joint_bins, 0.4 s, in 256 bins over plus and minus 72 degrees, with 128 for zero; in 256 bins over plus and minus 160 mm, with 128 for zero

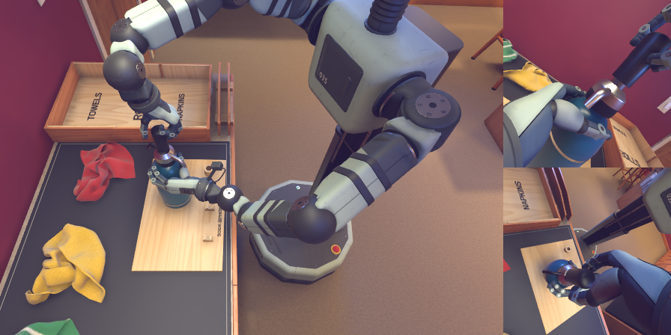R joints 122 -11 1 52 -54 -81 -119, 555 -70 1119, 37 1 -93, -93 -2 -37, 43, tips 12 11 105, 20 68 106, 5 67 105, -8 34 55. L joints 76 16 43 81 -52 21 -6, 553 -73 991, 12 -99 -3, -99 -12 3, 66, tips 16 0 106, 19 -72 106, 5 -84 106, -9 -89 103. Torso joints 826. Base. Camera 582 439 1701, -28 -48 -83, -91 42 6

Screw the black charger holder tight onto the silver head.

129 127 127 130 127 129 128 117 128 131 128 127 124 128 128 125 128 128 128 128 128 128 128 128 128 128 128 161 128 128 128 128 128 128 128 128 128 128 128 128 128 128 128 128
